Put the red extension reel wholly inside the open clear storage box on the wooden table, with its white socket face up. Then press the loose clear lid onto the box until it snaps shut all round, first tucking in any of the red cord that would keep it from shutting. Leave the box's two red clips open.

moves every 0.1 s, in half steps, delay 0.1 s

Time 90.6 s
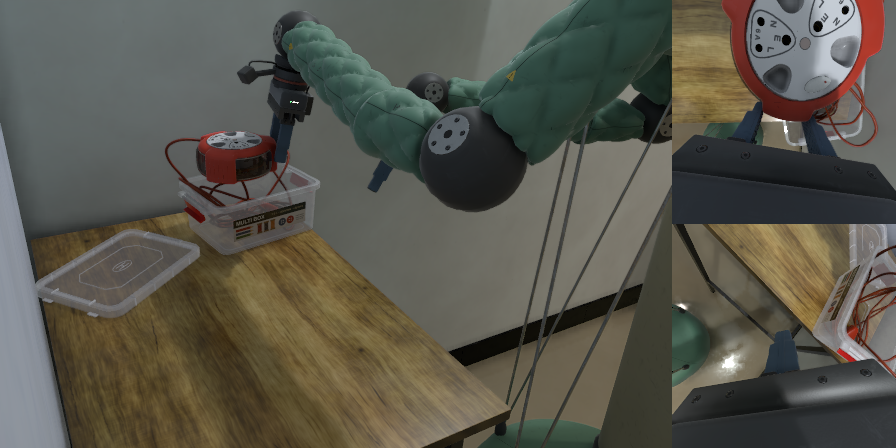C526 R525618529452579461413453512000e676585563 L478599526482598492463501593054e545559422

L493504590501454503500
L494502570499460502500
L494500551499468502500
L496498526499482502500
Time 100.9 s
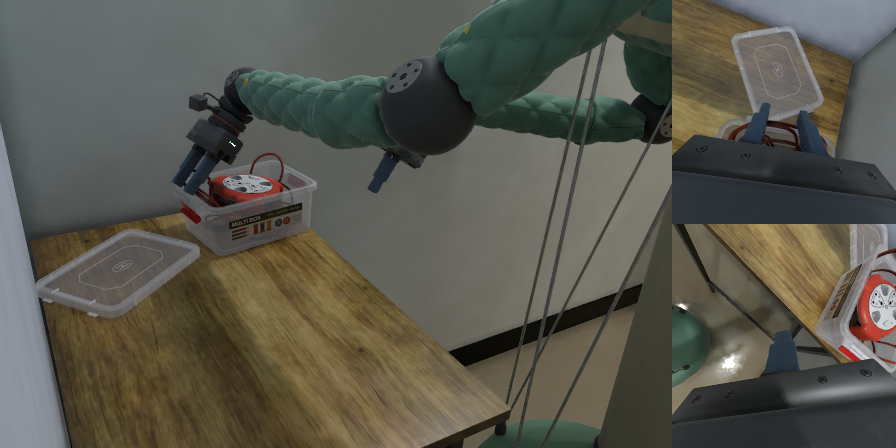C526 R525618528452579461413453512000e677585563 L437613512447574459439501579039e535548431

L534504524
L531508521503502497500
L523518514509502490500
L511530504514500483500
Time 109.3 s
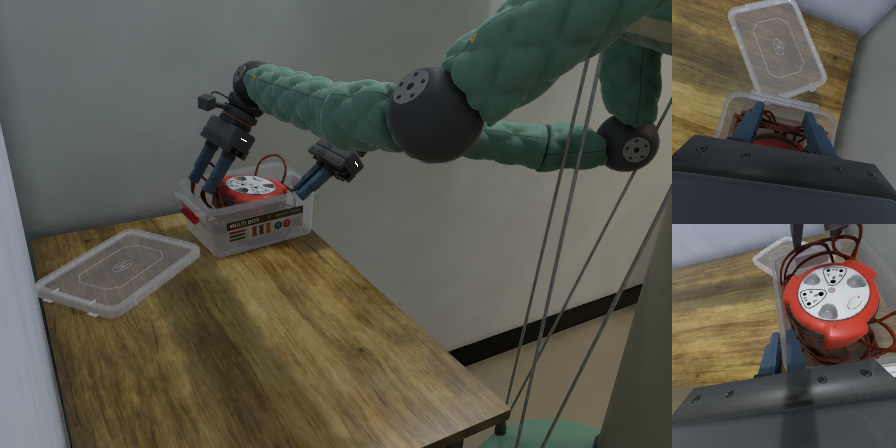C526 R488619523432556453443499582008e652592539 L442613516453582466442501582055e537550431

hold
hold
L503502499
L505506497e496496507
L505508497
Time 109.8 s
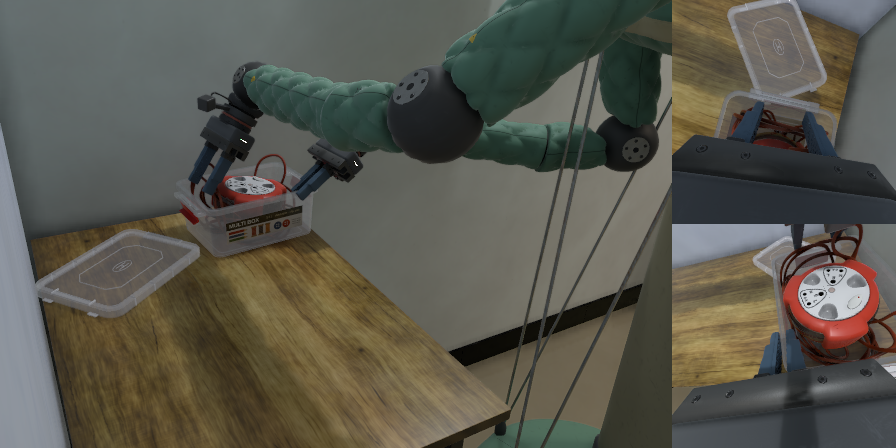C526 R488619523432556453443499582008e652592540 L442614516453582466442501582055e537550431

L503510497
L504512499
L504512499
L504510499
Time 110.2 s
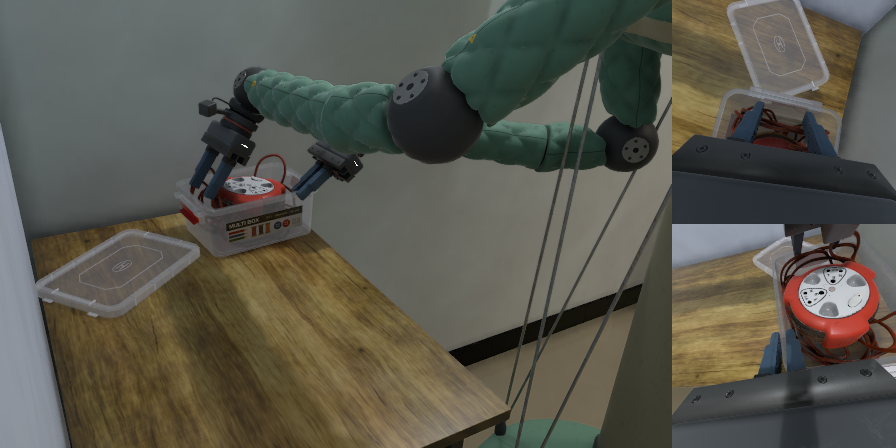C526 R488619523432556453443499582008e652592540 L443617516453582466442501582055e537551431

L505510497
L505512497
L503512497
L503512497
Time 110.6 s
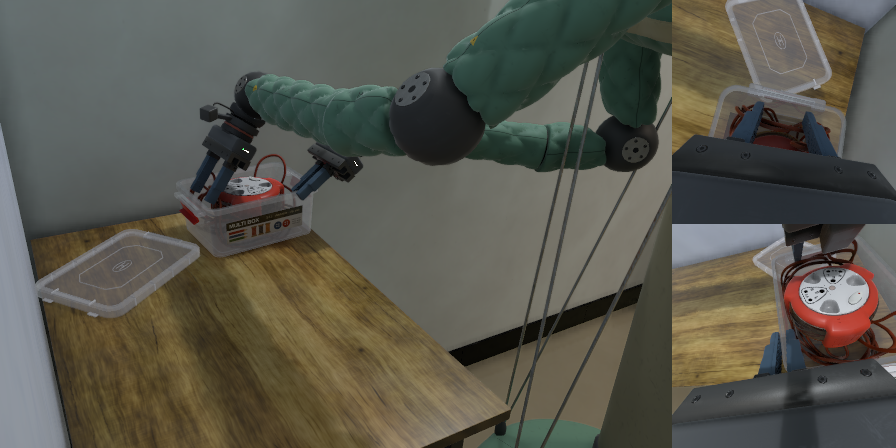C526 R488619523432556453443499582008e652592540 L443619516453582466442500582055e538551432

L505512497501502498500
L505514497
L505514497503500497500
L505514497503500497500
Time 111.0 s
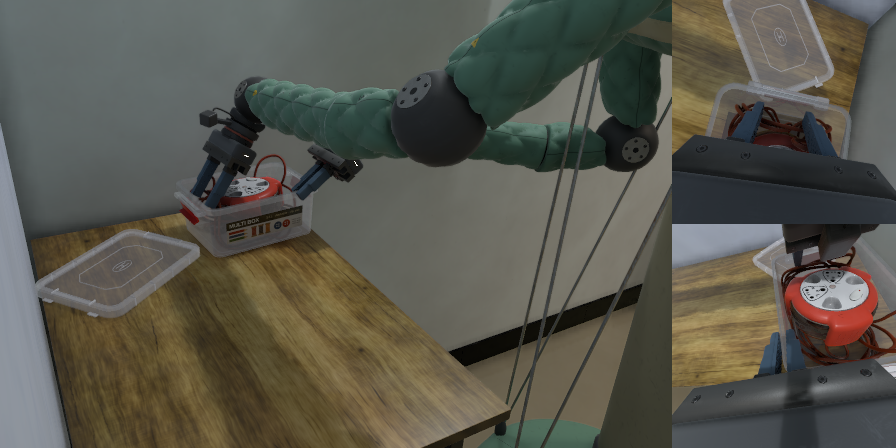C526 R488619523432556453443499582008e652592540 L443621516454583468443500582055e539552432

L505514497504500495500
L503516497504500493500
L503516497504500493500
L504516495505500491500
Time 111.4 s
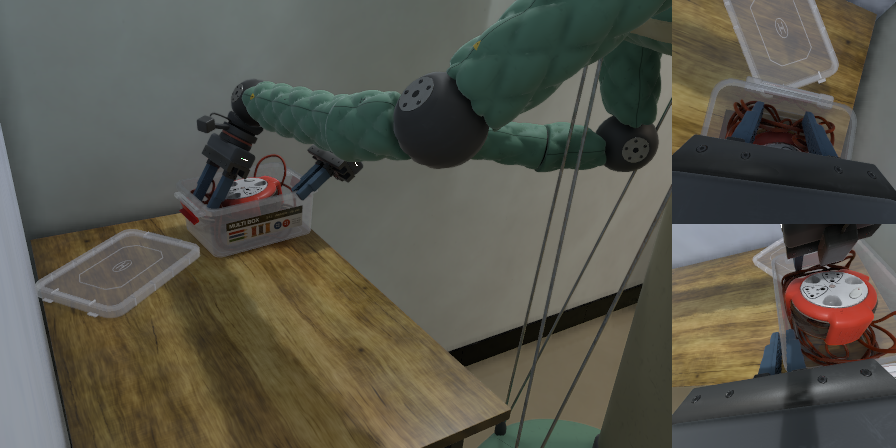C526 R488619523432556453443499582008e651592540 L443624516457585470443500582055e539553432

L503518497507500492500
L503518497507500492500
L506518496505500491500e497496510
L504518495506500489500
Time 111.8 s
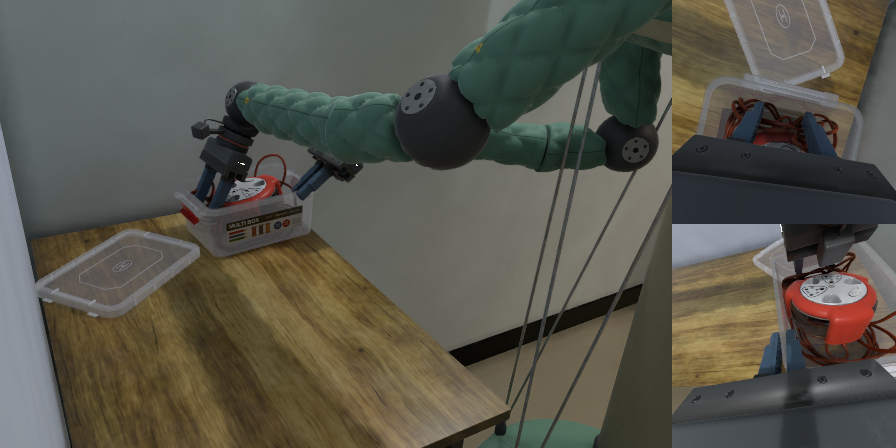C526 R488619523432556453443499582008e651592540 L444626517463589474443500582055e540553433

L504518495508500490500
L506520496508500490500
L504518495505500491500
hold
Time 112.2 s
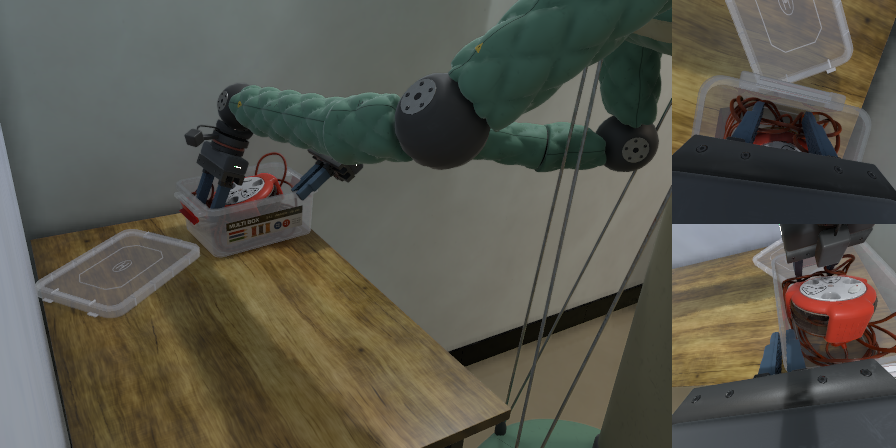C526 R488619523432556453443499582008e651592540 L444629517469592478443500582055e540553433

hold
L503508497
hold
R503498497 L503496499500500500500
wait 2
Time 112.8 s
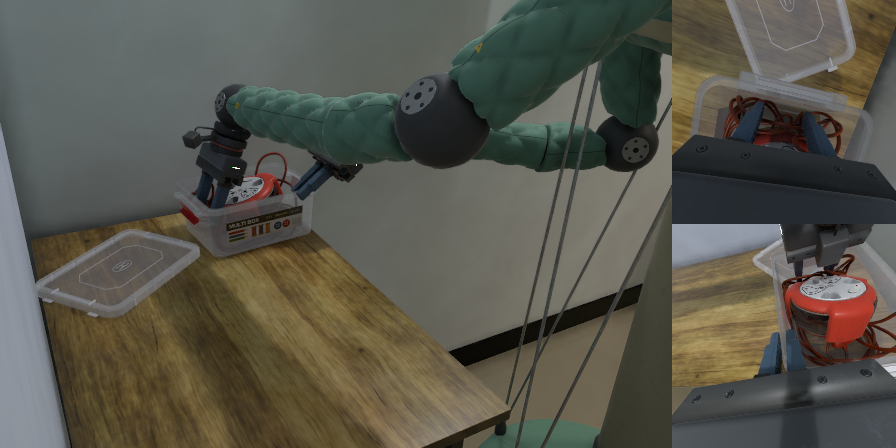C526 R488619523432556453443499582008e652592540 L444628517469593479443500582055e540553433

hold
hold
L503496499
hold
hold
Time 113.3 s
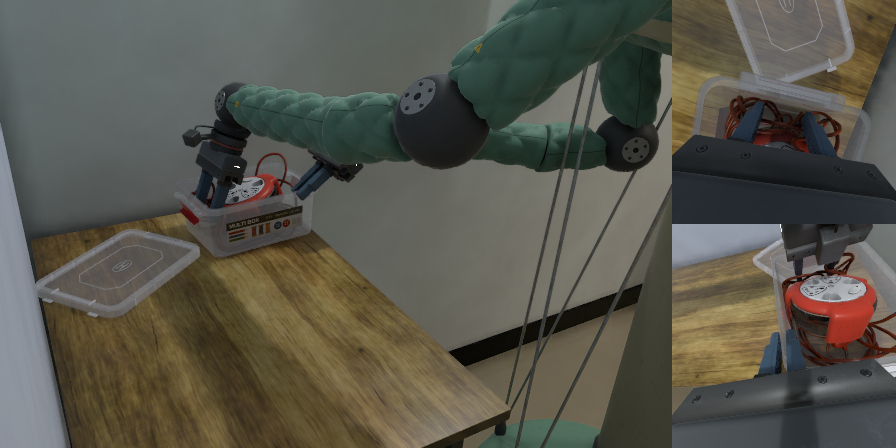C526 R488619523432556453443499582008e652592540 L444628517469593479443500582055e540553433

hold
L503500499500500500523
hold
hold
hold
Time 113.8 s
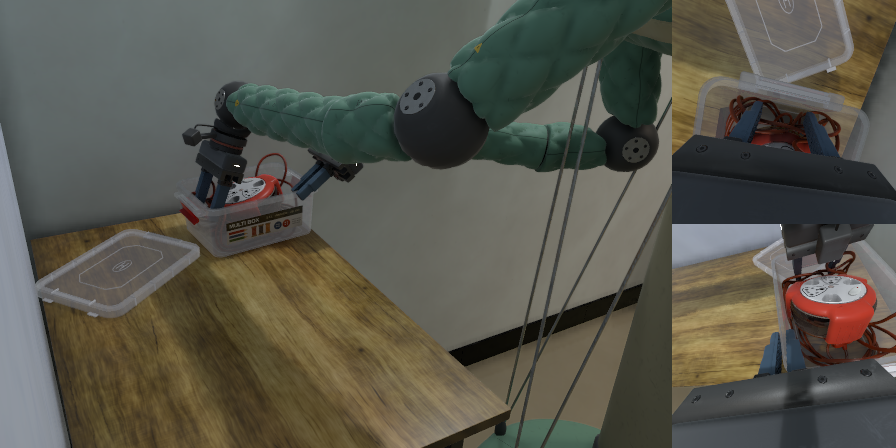C526 R488619523432556453443499582008e652592540 L444628517469593478443500582076e540553433

hold
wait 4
L504500495
L504500495501500496497
L502492494
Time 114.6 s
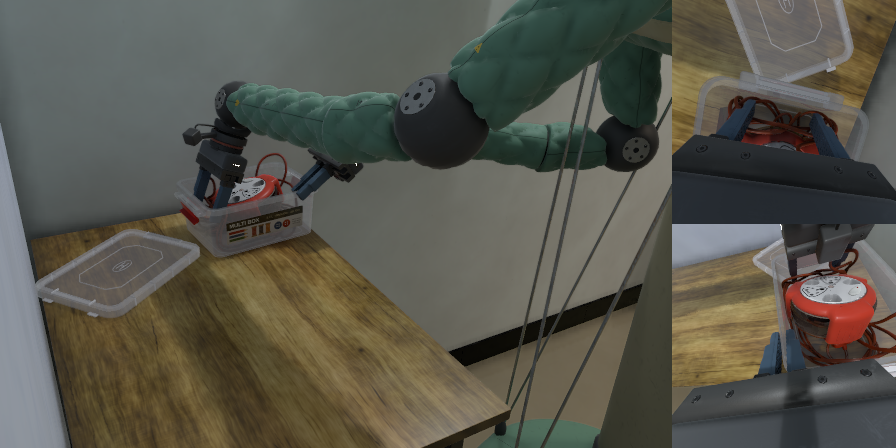C526 R488619523432556453443499582008e652592540 L444628517470593479443500582077e540553433

R501496498 L502478494504500495500
L501470496504502495500
L501466496504502495497
L503458499503500497500
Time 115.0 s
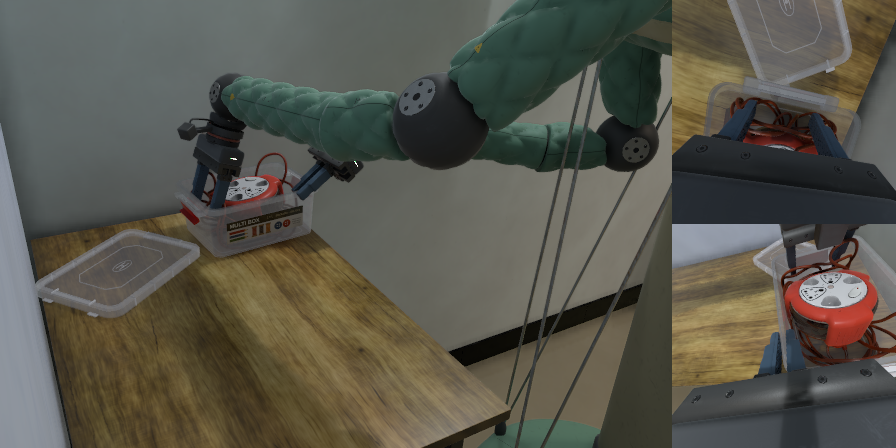C526 R488619523432556453443499582008e652592540 L444623516473595481443500582071e539552431

L503448499501500496497
L503440499501500498500e483482494
L501436496500500500493e482480492
L499430489e483480488
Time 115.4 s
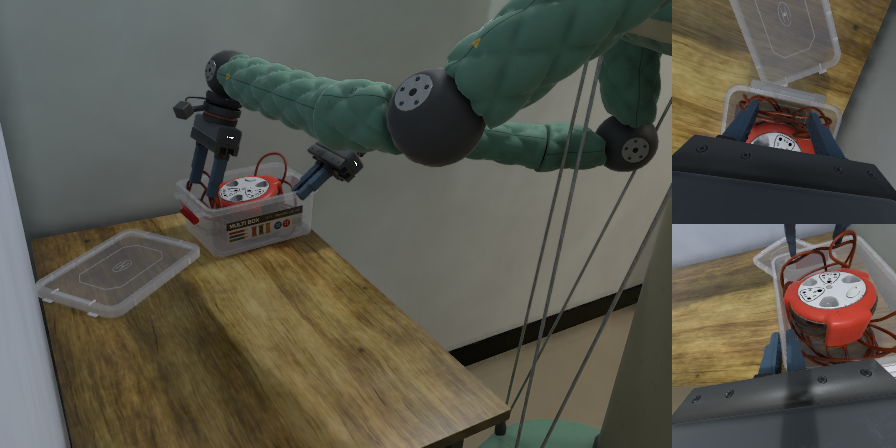C526 R488619523432556453443499582008e652592540 L444611516474595482443500582061e537550428

L497430484e483480486
L497444484e485484489
L498462487
L501480490
